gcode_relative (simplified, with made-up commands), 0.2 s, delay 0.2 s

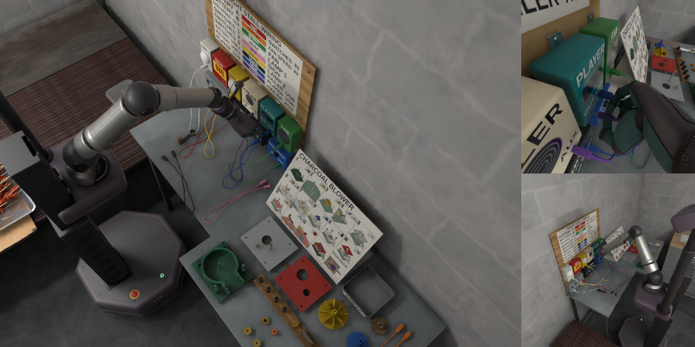R 665 -187 193, 52 1 -85, 2 -100 0, 0, tips 18 35 106, 20 56 108, 7 45 62, -10 43 56, -22 42 51. Base. Camera 27 -1000 1634, 32 39 -87, 79 -61 1

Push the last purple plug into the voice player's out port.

G91 G1 X2.7 Y0.3 Z0.1 A0.0 B0.0 C-0.8 S0.0
